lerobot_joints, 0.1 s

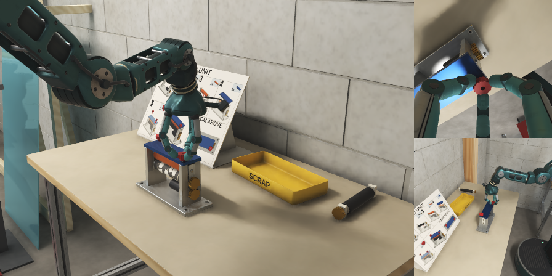R joints 0 39 61 5 -71 169, 611 6 151, -19 -4 -98, -96 -18 19, 22, tips 0 -21 152, 17 10 151, -16 9 151. Torso joints 811. Base. Camera -216 -612 552, 79 52 -33, 55 -83 0
{"j1.pos": -0.3, "j2.pos": 38.8, "j3.pos": 61.0, "j4.pos": 5.0, "j5.pos": -71.2, "j6.pos": 169.2, "grip.pos": 15, "thumb_x.pos": 0.0, "thumb_y.pos": -20.6, "thumb_z.pos": 151.9, "index_x.pos": 16.6, "index_y.pos": 9.6, "index_z.pos": 151.2, "middle_x.pos": -16.1, "middle_y.pos": 9.3, "middle_z.pos": 151.4, "t1.pos": 811.1, "forward.pos": 0.0, "left.pos": 0.0, "turn_left.pos": 0.0}

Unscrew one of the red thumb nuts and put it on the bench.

{"j1.pos": 0.3, "j2.pos": 39.5, "j3.pos": 59.9, "j4.pos": 12.2, "j5.pos": -73.4, "j6.pos": 154.0, "grip.pos": 5, "thumb_x.pos": 0.0, "thumb_y.pos": -12.5, "thumb_z.pos": 148.6, "index_x.pos": 8.6, "index_y.pos": 5.2, "index_z.pos": 147.3, "middle_x.pos": -8.2, "middle_y.pos": 4.9, "middle_z.pos": 147.4, "t1.pos": 811.1, "forward.pos": -0.1, "left.pos": 0.0, "turn_left.pos": 0.0}
